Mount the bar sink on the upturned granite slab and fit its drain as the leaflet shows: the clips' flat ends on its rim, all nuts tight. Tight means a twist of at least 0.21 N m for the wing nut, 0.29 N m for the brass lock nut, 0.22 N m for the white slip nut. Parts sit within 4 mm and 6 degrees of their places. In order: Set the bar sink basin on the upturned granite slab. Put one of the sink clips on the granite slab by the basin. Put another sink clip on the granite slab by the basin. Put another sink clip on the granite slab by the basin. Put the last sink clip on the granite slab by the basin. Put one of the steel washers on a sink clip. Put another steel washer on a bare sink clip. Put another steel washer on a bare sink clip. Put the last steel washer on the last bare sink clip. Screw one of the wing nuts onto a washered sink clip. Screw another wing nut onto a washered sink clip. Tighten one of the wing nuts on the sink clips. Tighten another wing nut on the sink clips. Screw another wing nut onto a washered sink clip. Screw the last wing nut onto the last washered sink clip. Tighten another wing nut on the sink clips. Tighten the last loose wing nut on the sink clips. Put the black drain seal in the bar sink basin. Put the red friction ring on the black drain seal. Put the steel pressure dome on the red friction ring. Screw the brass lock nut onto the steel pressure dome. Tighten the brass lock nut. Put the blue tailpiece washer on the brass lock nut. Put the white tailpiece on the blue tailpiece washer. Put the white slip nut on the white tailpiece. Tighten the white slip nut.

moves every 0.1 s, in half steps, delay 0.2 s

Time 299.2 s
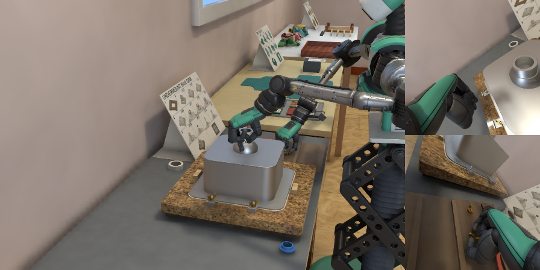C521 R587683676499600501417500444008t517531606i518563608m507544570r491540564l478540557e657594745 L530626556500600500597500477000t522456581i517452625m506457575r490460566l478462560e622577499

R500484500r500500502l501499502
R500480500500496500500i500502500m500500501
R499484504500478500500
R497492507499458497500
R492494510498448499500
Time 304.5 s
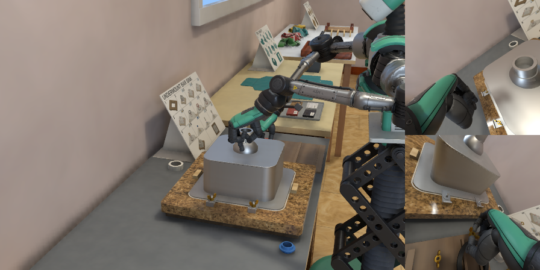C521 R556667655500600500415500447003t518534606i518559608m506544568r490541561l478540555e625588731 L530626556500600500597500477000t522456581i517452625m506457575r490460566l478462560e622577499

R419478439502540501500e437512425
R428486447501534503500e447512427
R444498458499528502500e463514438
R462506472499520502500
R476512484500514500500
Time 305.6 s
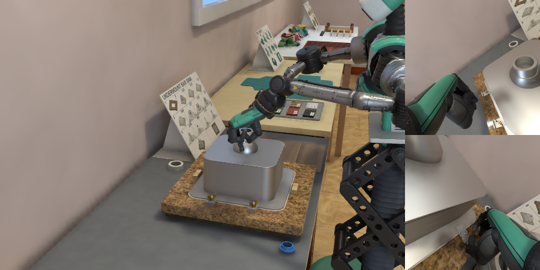C521 R534665639500600499402500481003t518534606i518559608m506544568r490541561l478540555e609593709 L530626556500600500597500477000t522456581i517452625m506457575r490460566l478462560e622577499

R496504490
R497504490
R499506493
R499506497
hold
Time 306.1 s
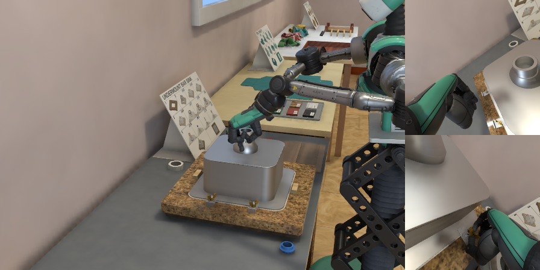C521 R533666637500600500402500481003t518534606i518559608m506544568r490541561l478540555e608594707 L530626556500600500597500477000t522456581i517452625m506457575r490460566l478462560e622577499

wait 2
R502500501
R502502501
R502506501
R500506500
R500508500
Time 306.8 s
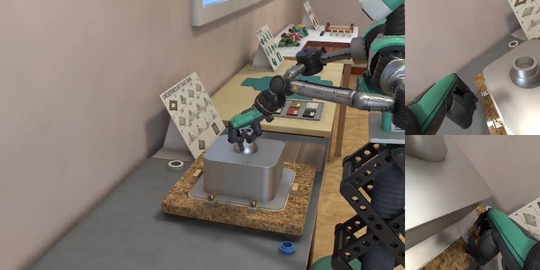C521 R533667637500600500402500481003t518534606i518559608m506544568r490541561l478540555e608595706 L530626556500600500597500477000t522456581i517452625m506457575r490460566l478462560e622577499

R500506500
hold
R500502500
hold
hold
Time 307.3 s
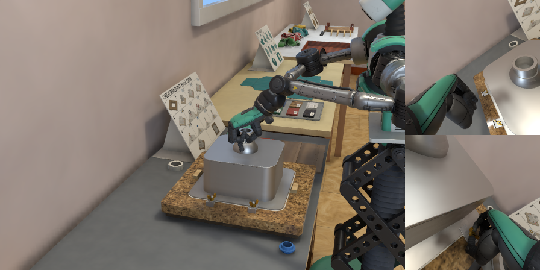C521 R533669637500600500402500481003t518534606i518559607m506544568r490541561l478540555e609596706 L530626556500600500597500477000t522456581i517452625m506457575r490460566l478462560e622577499

hold
R500502500
R500506500
R502508501
R502508501t500501500
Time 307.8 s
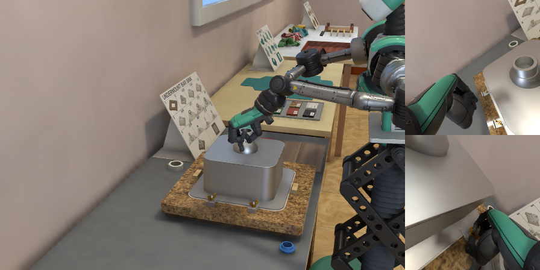C521 R533670637500600500402500481003t518534606i518559607m506544568r490541561l478540555e609596706 L530626556500600500597500477000t522456581i517452625m506457575r490460566l478462560e622577499

Ri500499500
R500502500t500499500i500501500
Rt500498500i500501500
Rt500497500i500502500
Rt500497500i500503500
Rt500497500i499504500
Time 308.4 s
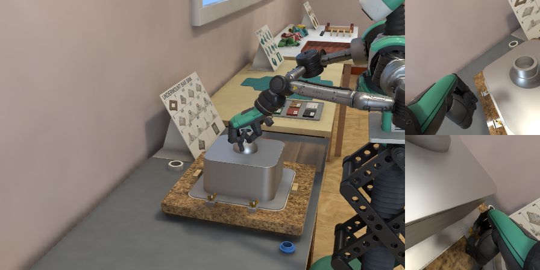C521 R533671637500600500402500481005t518532606i518560608m506544568r490541561l478540555e609597706 L530626556500600500597500477000t522456581i517452625m506457575r490460566l478462560e622577499

Ri499504500m500500503r500500502l500500502
Rm500499504r500499503
Rm500499505r500499503
Rm500500503r500500502l500500502
R500496500r500500502
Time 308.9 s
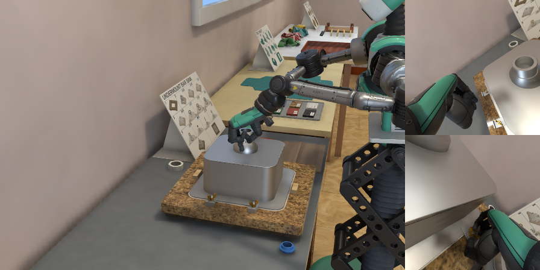C521 R533671637500600500402500481010t518529606i517565608m506543571r490540563l478540557e609597706 L530626556500600500597500477000t522456581i517452625m506457575r490460566l478462560e622577499

R500494500m500500501
R500486500m500500501l501499501
R500482500l501499501
R500472500
R502466501
